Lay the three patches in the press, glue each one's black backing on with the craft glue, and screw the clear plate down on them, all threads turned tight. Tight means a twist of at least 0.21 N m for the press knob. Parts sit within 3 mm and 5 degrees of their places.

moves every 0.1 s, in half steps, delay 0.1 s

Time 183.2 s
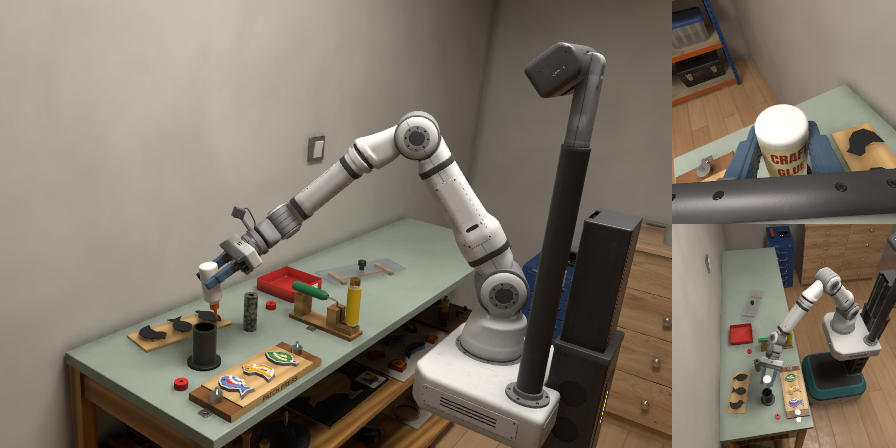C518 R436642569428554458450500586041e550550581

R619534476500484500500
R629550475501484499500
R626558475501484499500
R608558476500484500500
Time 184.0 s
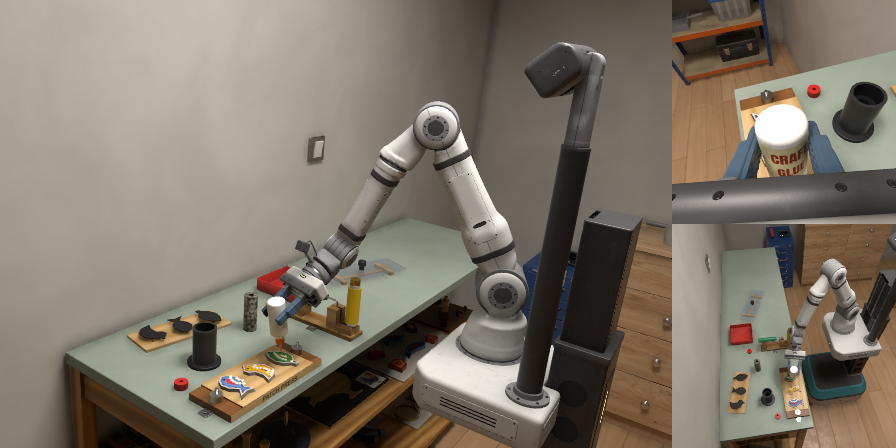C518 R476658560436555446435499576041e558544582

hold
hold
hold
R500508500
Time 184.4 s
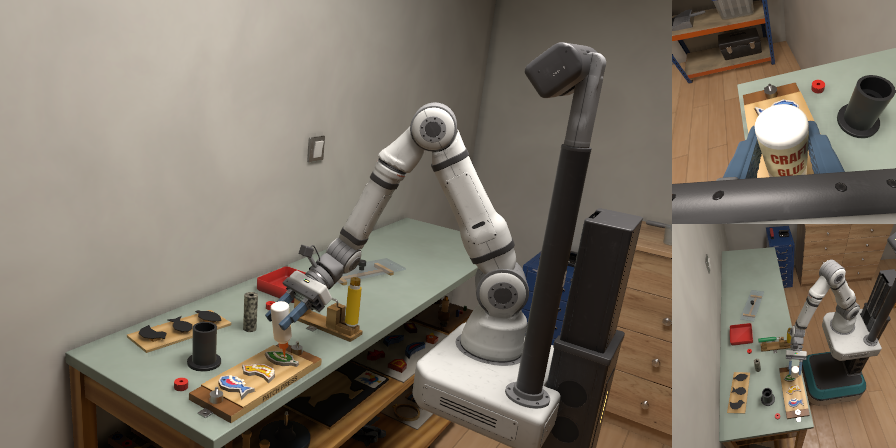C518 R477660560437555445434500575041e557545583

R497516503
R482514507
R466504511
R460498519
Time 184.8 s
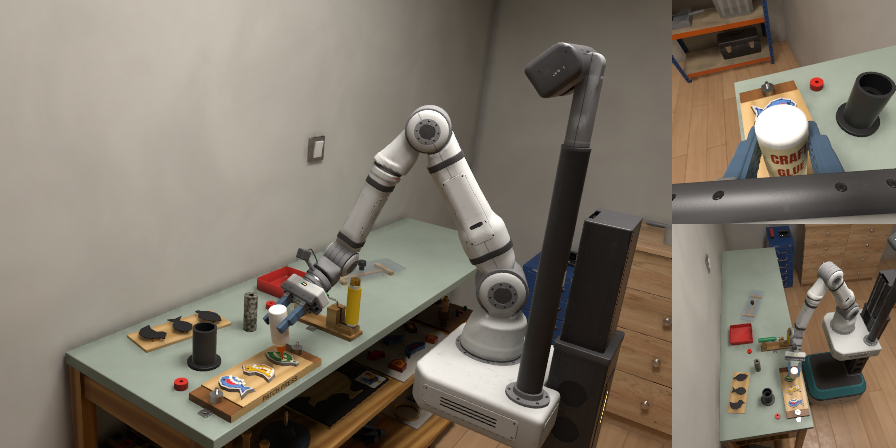C518 R475662561437555445434500575041e555546583

R466498528
R474498536
R485500537
R508498526
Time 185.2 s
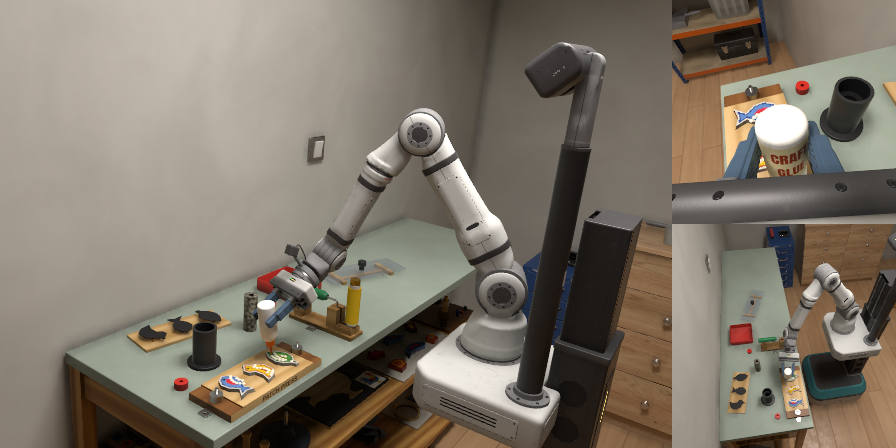C518 R469662566437555445434500575041e552549586

R532498513
R545498501
R544500494
R537500484
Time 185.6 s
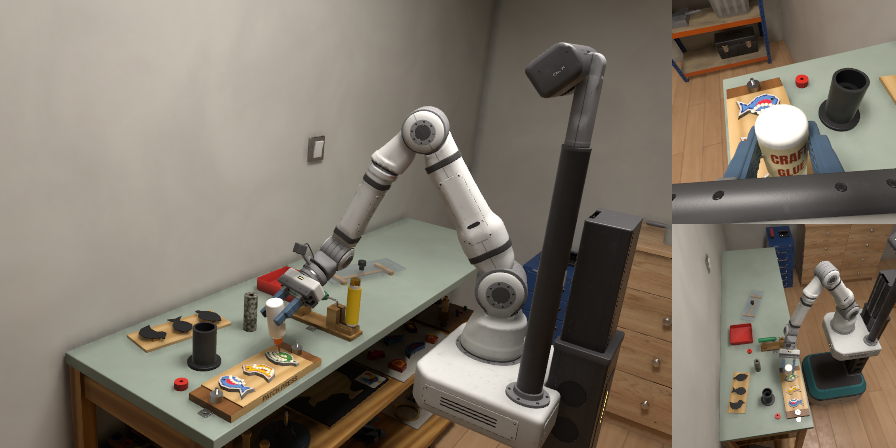C518 R475662569437555445434500575041e554548588

R527498471
R502490451
R471482436
R451488427
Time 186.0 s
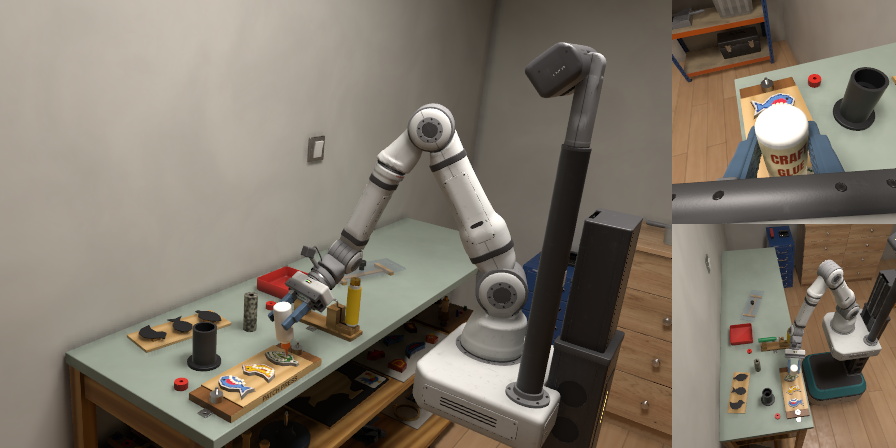C518 R478661561437555445434500576041e556546585

R451502430
R467512454
R485512484
R483506511
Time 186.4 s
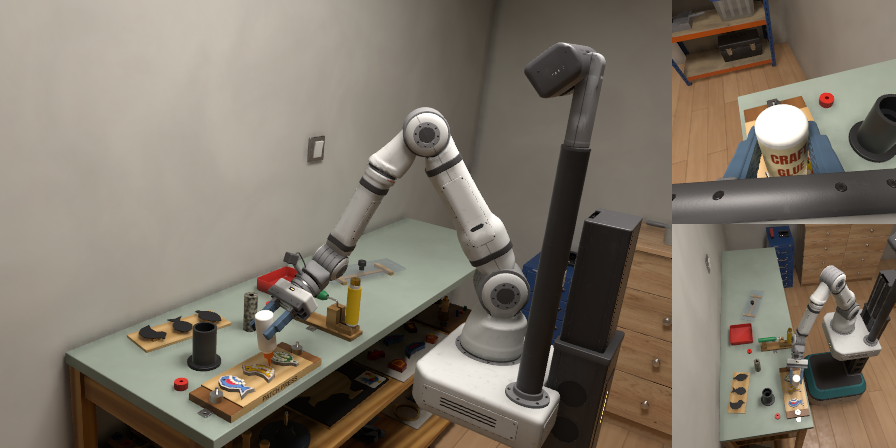C518 R469661550437555445434500575041e553547578

R469502519
R443500508499500499500
R435498491
R456498475
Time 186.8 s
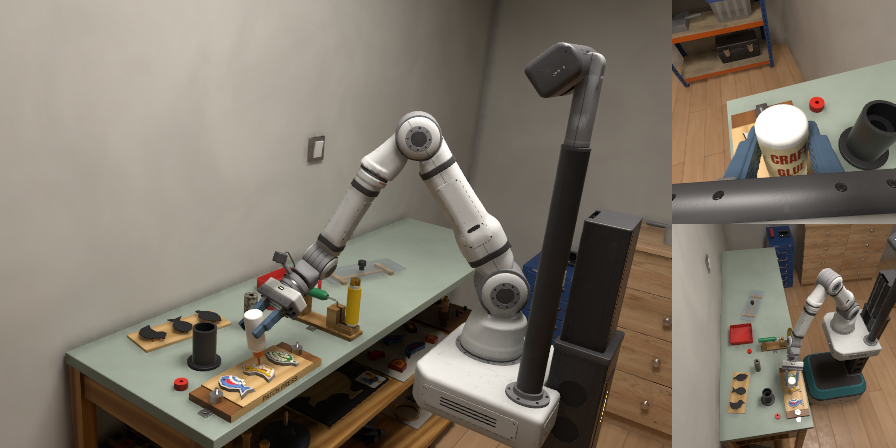C518 R461662552437555445434500575041e549550579

R492498474
R527498482
R545498489
R553500482
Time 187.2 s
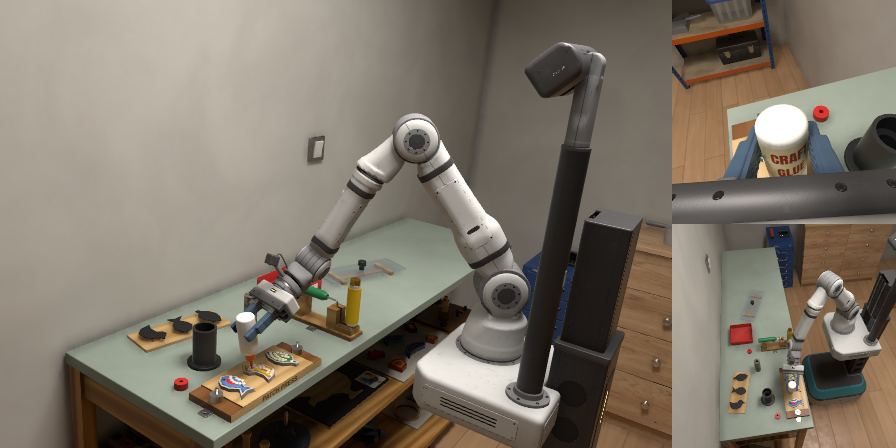C518 R461662548437555445434500575041e547551576

R546498464
R512490444
R474482433
R451488427
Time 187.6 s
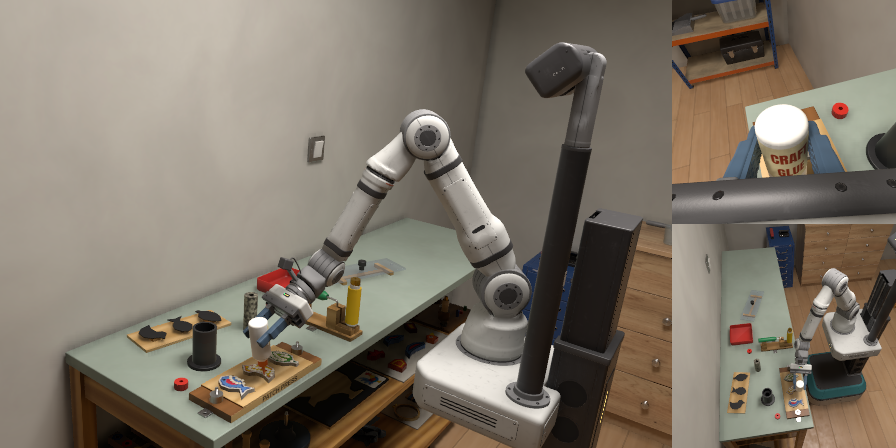C518 R466661540437555445434500576041e551548573

R451502430
R469510454
R486510483
R489506508
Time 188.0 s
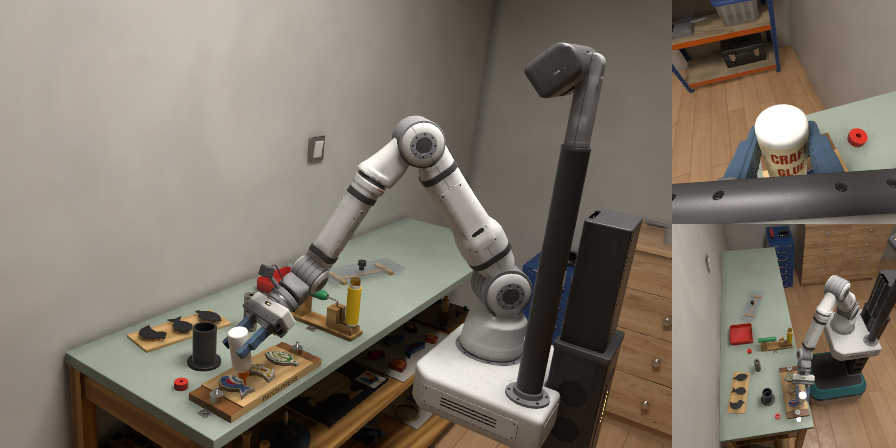C518 R458661528437555445434500575041e547551566

R476502515
R463500511
R458498505
R459498507
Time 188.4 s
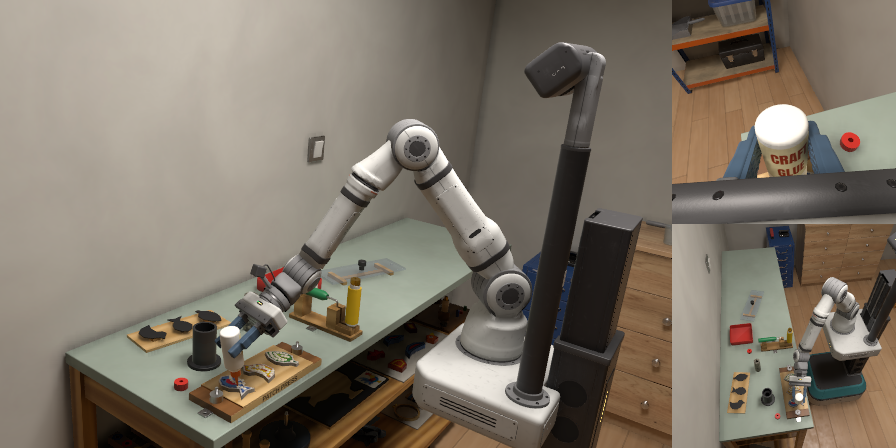C518 R453662530437555445434500575041e544553567

R463500516
R471500531
R483498537
R505498517
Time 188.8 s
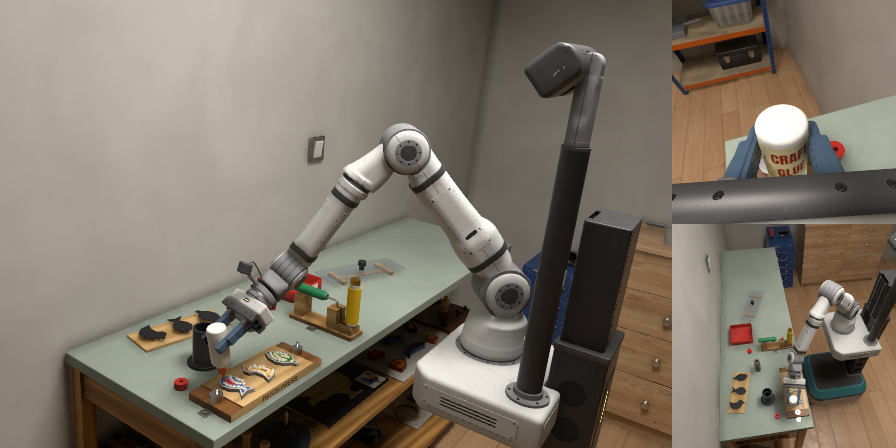C518 R446662534437555445434500575041e541556569

R524498493
R523492483
R510484490
R501486499
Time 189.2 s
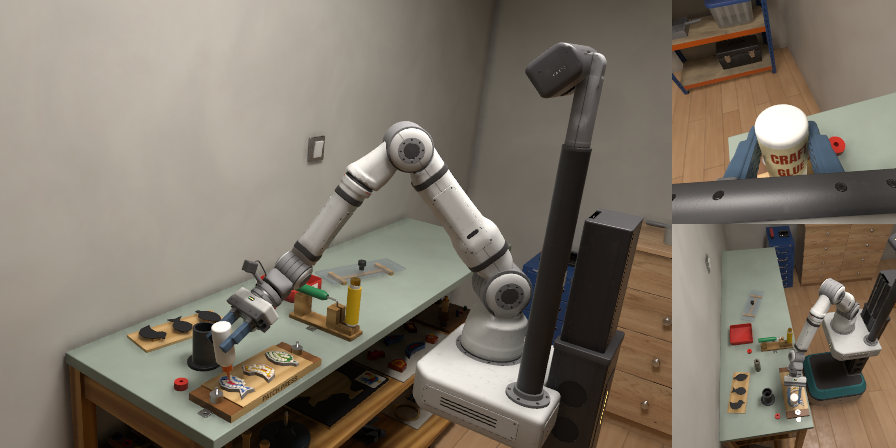C518 R449661534437555445434500576041e542555569

hold
hold
hold
R499492504
R494480511
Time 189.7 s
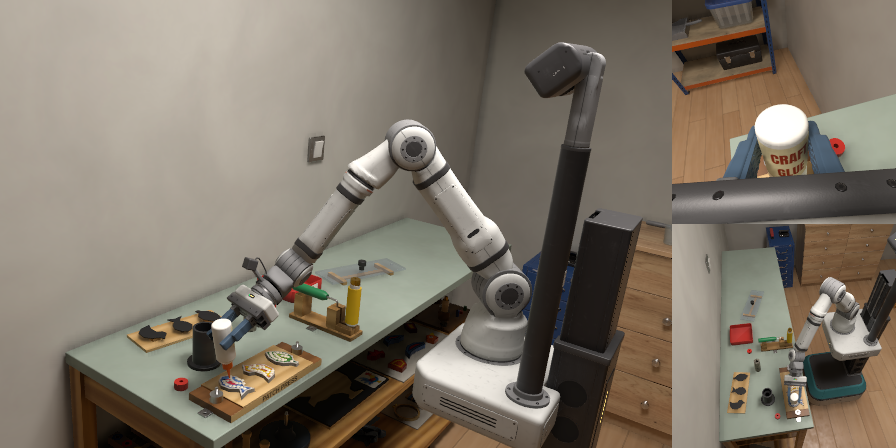C518 R449660534437555445434500576041e543554569

R488464528497504503500
R478450546496508504500
R467438569494512508500
R456432590493514510500
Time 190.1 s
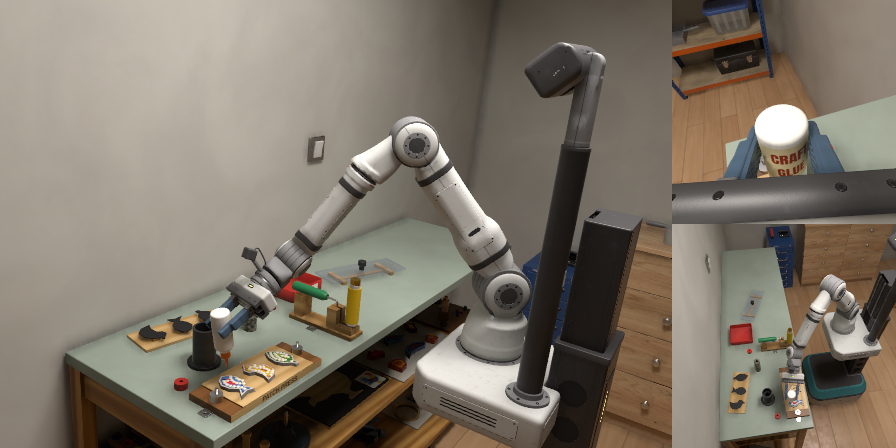C518 R446654539435553446436501577041e546552571

R451438601493518510500
R451450604493518510500
R456472590494516511500
R465490573496512510500
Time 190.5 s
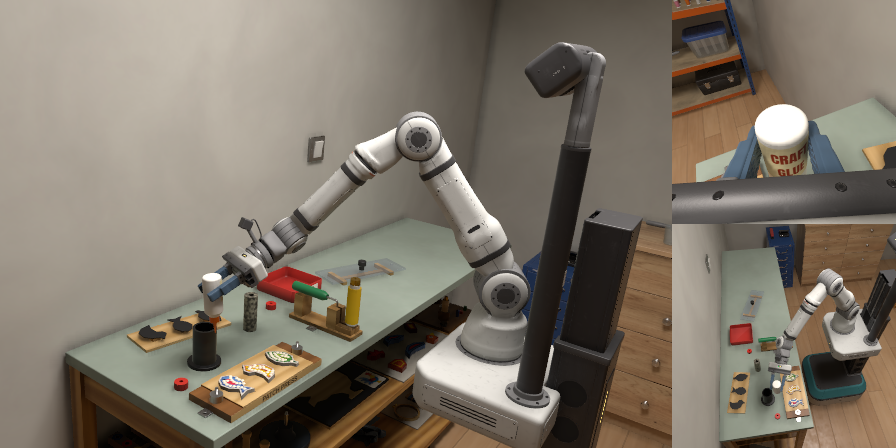C518 R437642558426546451445500584041e548550579

R477504548497508506500
R487508524
R496508510499502501500
hold
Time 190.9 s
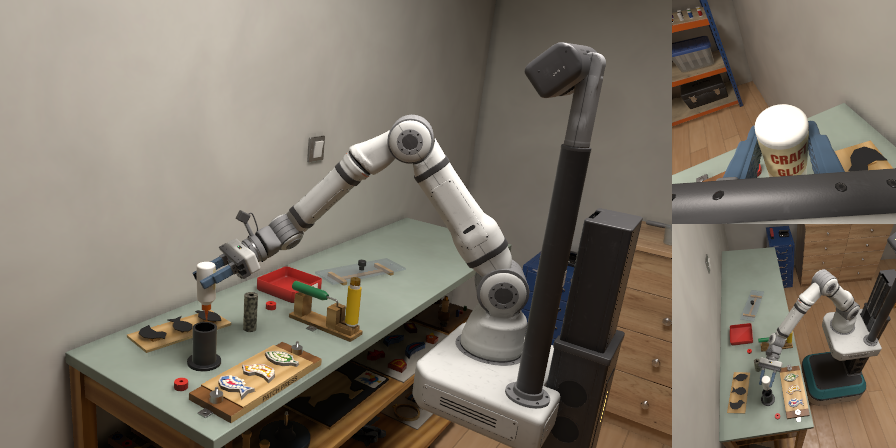C518 R432642569421542455450500587041e545553583

R501498499500502500500
R501498499
hold
R500508500
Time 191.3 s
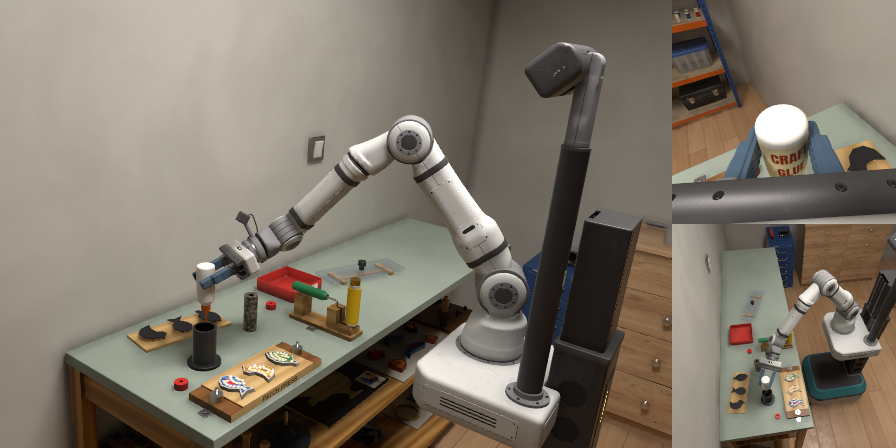C518 R432642569421541456451500587041e545553583

R500520500
R500540500
R500560500
R500568500
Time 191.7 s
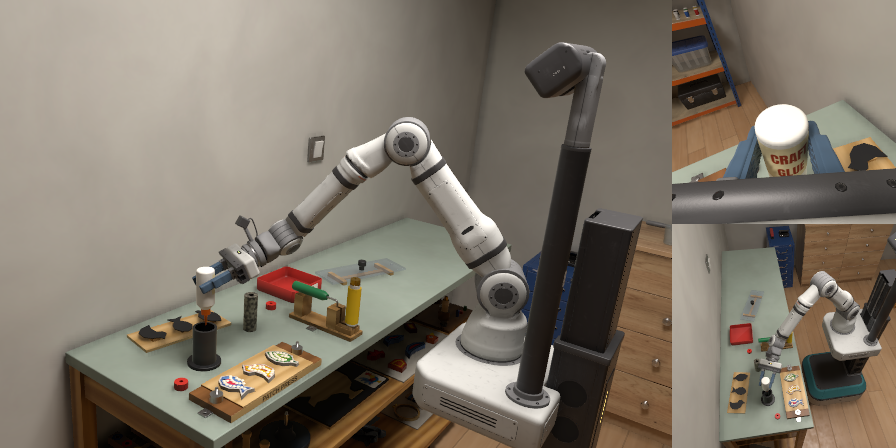C518 R432646569421542456451500587041e543555583

R500564500
R500552500
R500544500
R500534500
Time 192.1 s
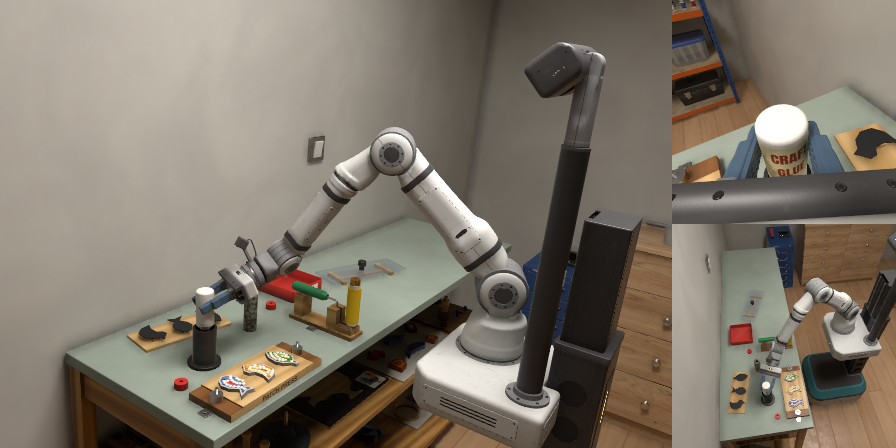C518 R432659569421542455451500587041e536561585

R500522500
R501508499
R503502500
hold
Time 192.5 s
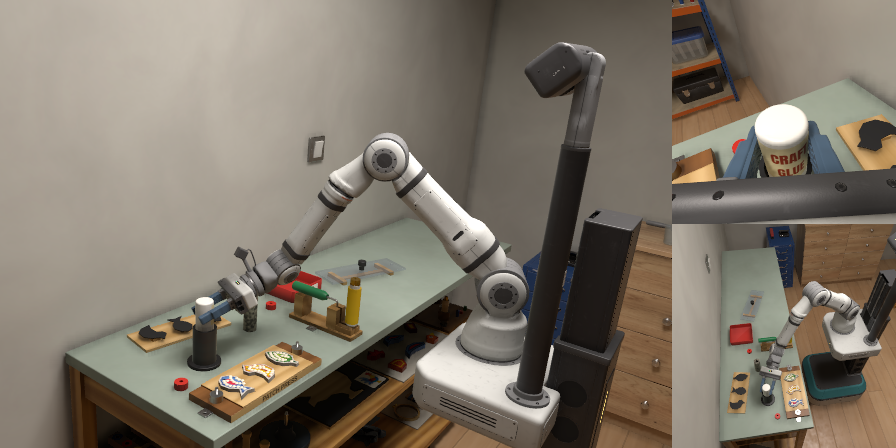C518 R432664569421542455451500587041e533564585

hold
R500500500
R500500500500500500521
hold
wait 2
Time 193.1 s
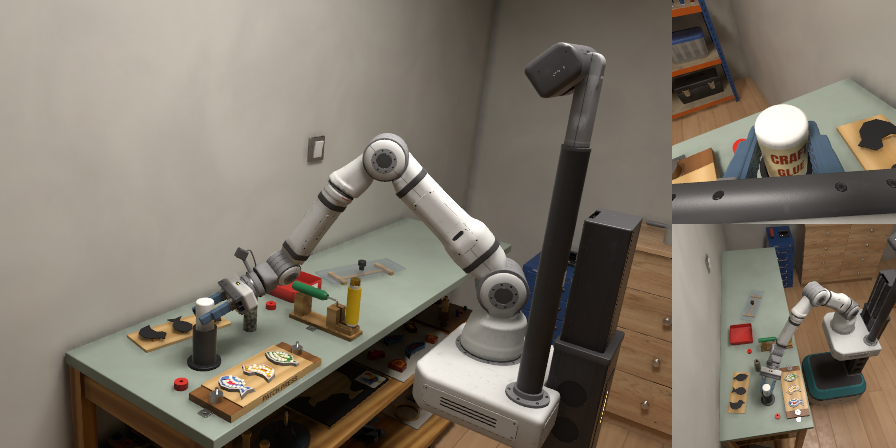C518 R432664569421541455451500587044e533564585

hold
hold
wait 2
R500492500
R500482500500500500540
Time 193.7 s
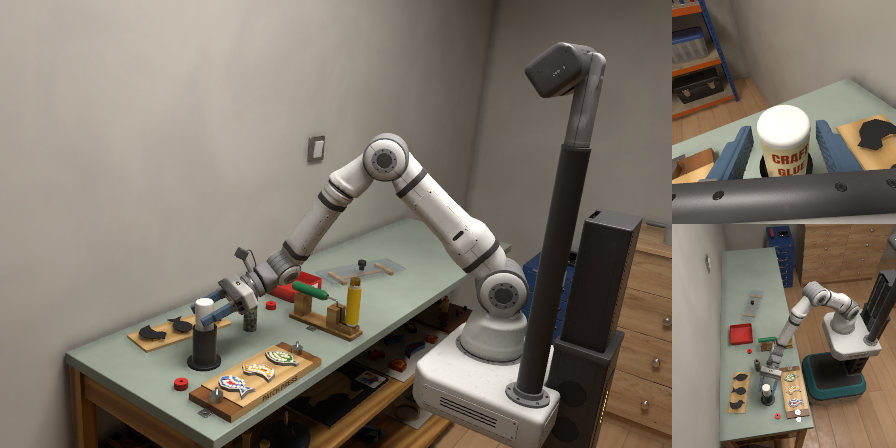C518 R432664569421542455451500587062e533564585

R500466500500500500540
R500452500500500500540
R497438503500498500540
R490434507500498500538
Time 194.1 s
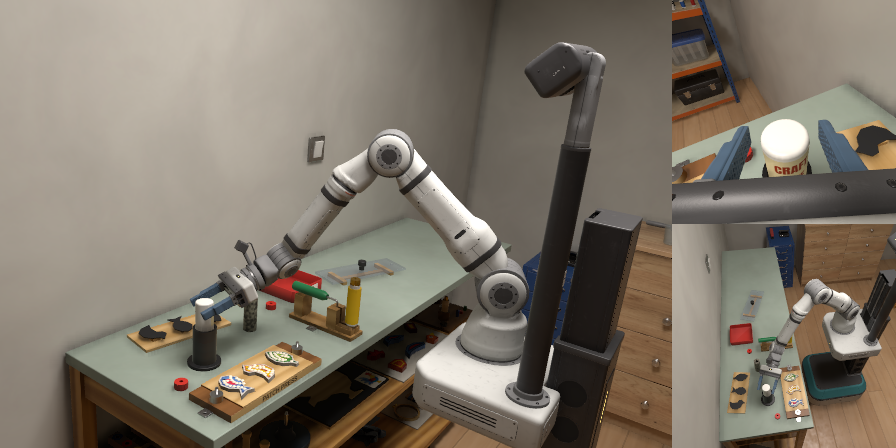C518 R432658569421542455451500587071e536561585

R473444521503494497500
R454460533503492494500
R433484551504488493500
R420510561506484492500
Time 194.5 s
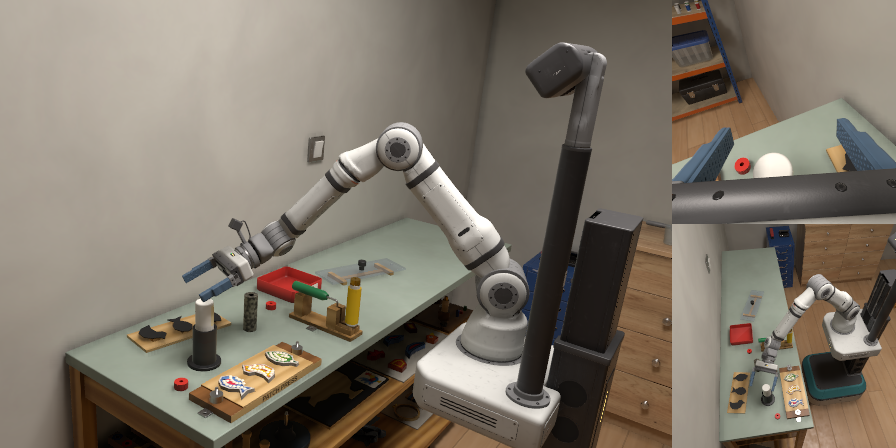C518 R427647573423543453448500585107e540558586

R417542564506484492500
R424568560506486492500
R437592550506488494500
R447606540504490496500
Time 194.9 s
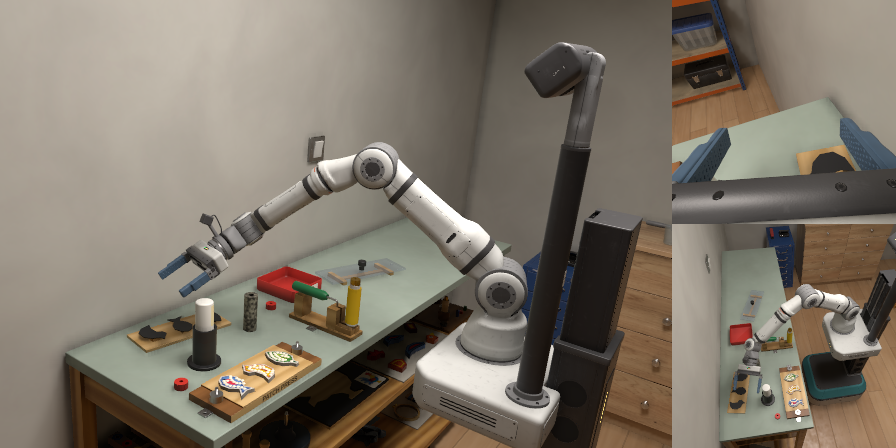C518 R411653585431549447440500580109e527574594

R457606533503494497500
R467590526503496497500
R479562518501496499500
R487540510
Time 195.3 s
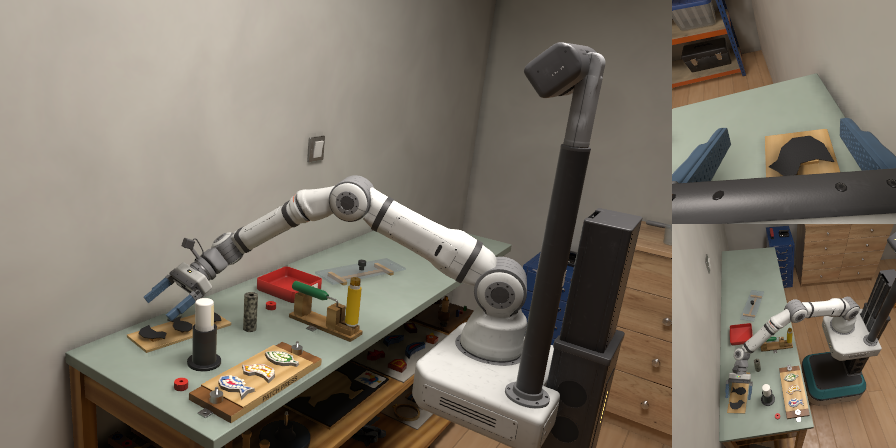C518 R402673593435553445435500576109e517595600

R493520504
hold
R500498500
hold
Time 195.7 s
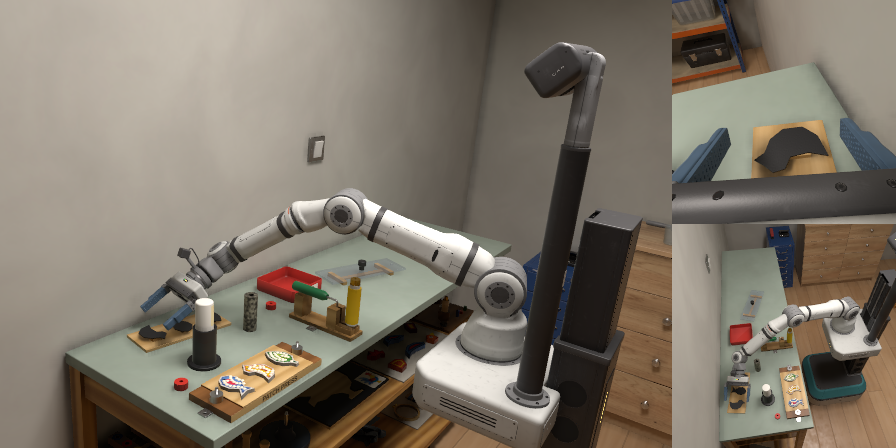C518 R400679594436553444434500575109e515602602

hold
R500512503
R500524506501502499500
R500540508
R500540508503502500500
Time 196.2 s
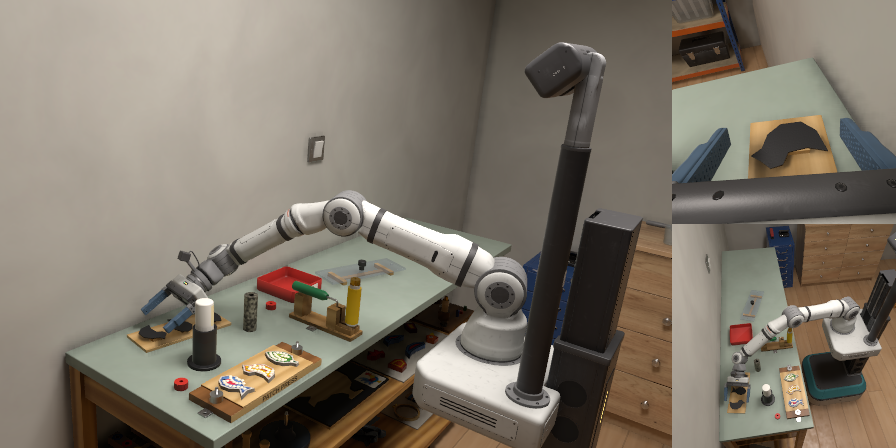C518 R400682595436553445435500576109e514603602

R500532506
R500516503500502500475
R500506500
R501504499
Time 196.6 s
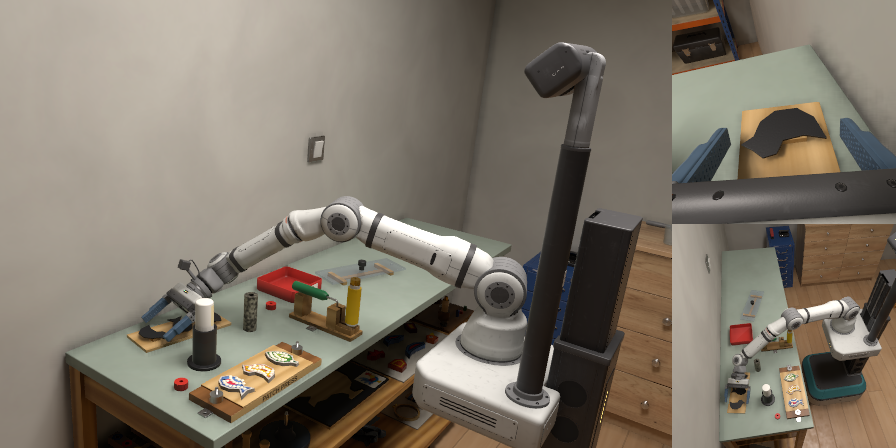C518 R400688596436554446436500576109e514607602

hold
hold
hold
hold
